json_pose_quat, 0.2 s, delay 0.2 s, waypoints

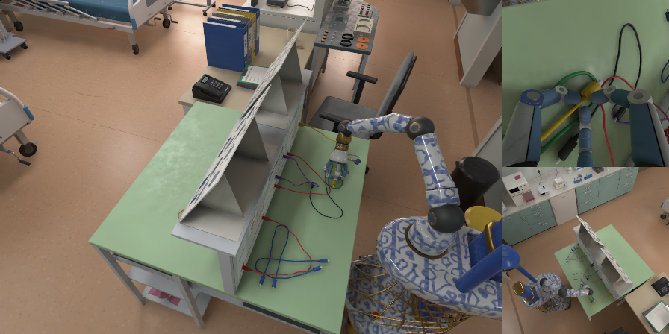R 449 -228 16, -4 60 -80, 83 46 31, 18, tips 0 -17 133, 15 9 132, -15 8 133. Base. Camera 525 790 1185, 21 -62 -75, -95 -32 0
{"arm": {"position": [0.449, -0.228, 0.016], "rotation": [0.166, -0.444, -0.838, -0.271], "gripper": 0.018, "thumb": [0.000, -0.017, 0.133], "index": [0.015, 0.009, 0.132], "middle": [-0.015, 0.008, 0.133]}, "base": [0.000, 0.000, 0.000]}

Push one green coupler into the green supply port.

{"arm": {"position": [0.449, -0.228, 0.013], "gripper": 0.017, "thumb": [0.000, -0.017, 0.132], "middle": [-0.014, 0.008, 0.132]}, "base": [0.000, 0.000, 0.001]}
